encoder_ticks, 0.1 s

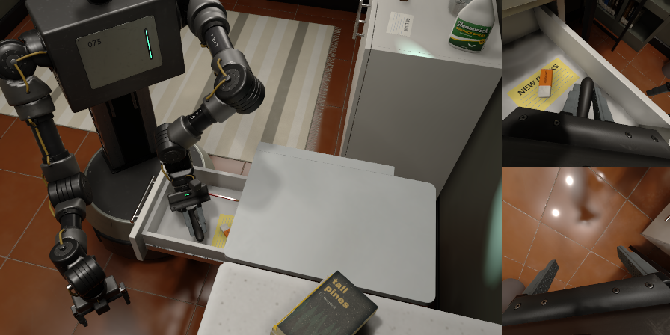R joints 29 0 17 75 -30 -105 15, 578 -315 469, 0 0 -100, 0 100 0, 110. L joints 90 -7 -125 103 -65 -53 12, 541 -7 577, 71 -12 -69, -17 -99 0, 24. Torso joints 464. Camera 1219 -239 1708, -54 33 -77, 51 86 0
2380,2052,2236,2902,1704,850,2214,110,3071,1973,627,3220,1312,1444,2189,24,464

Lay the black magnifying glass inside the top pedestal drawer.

2380,2053,2236,2901,1704,851,2214,110,3024,1989,629,3190,1350,1412,2124,0,465
